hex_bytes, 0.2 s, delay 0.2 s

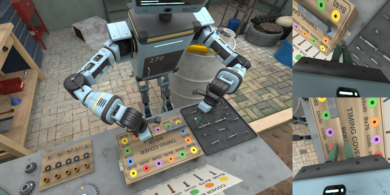R 7 672 320, 36 92 12, 34 -1 -94, 21. L 259 668 393, -28 92 -28, 73 39 55, 11. Base. Camera 838, -2 77 64, 100 2 0

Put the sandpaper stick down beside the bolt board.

7785E97FA7FB7F5825FF06A69B87967637A0648FFF800800800
